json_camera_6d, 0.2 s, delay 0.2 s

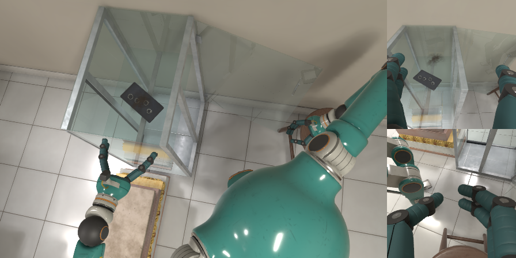R 429 31 1289, -65 38 66, -18 -92 35, 21, tips 0 -20 144, 12 17 145, -12 17 146. L -188 63 859, 25 -80 54, 97 22 -13, 126, tips 0 75 145, 12 -74 147, -12 -74 147. Camera 1292, -9 -27 -96
{"right": {"position": [0.429, 0.031, 1.289], "rotation": [-0.740, -0.111, -0.664, -0.179, -0.918, 0.353], "gripper": 0.021, "thumb": [0.000, -0.020, 0.144], "index": [0.012, 0.017, 0.145], "middle": [-0.012, 0.017, 0.146]}, "left": {"position": [-0.188, 0.063, 0.859], "rotation": [0.012, -0.556, -0.831, 0.967, 0.216, -0.131], "gripper": 0.126, "thumb": [0.000, 0.075, 0.145], "index": [0.012, -0.074, 0.147], "middle": [-0.012, -0.074, 0.147]}}

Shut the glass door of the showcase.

{"right": {"position": [0.513, -0.002, 1.314], "rotation": [-0.637, -0.178, -0.750, -0.055, -0.960, 0.274], "gripper": 0.028, "thumb": [0.000, -0.023, 0.146], "index": [0.012, 0.022, 0.147], "middle": [-0.012, 0.022, 0.147]}, "left": {"position": [-0.188, 0.063, 0.859], "rotation": [0.012, -0.557, -0.831, 0.968, 0.216, -0.131], "gripper": 0.126, "thumb": [0.000, 0.075, 0.145], "index": [0.012, -0.074, 0.147], "middle": [-0.012, -0.074, 0.147]}}
